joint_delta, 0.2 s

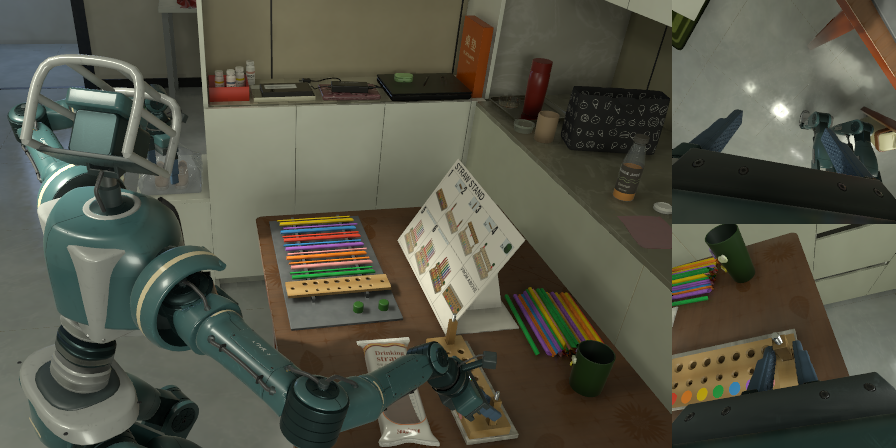R joints 102 91 -120 99 -135 42 -117, 476 -591 835, 62 -36 -70, -50 -86 0, 25. L joints 2 102 8 110 105 -95 21, 353 441 973, 0 0 -100, 0 -100 0, 110. Torso joints 305. Base. Camera -355 -1002 1766, 59 62 -52, 74 -67 4

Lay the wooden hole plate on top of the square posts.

R506514510518513518483500 L503498499501499499500500 B500500500
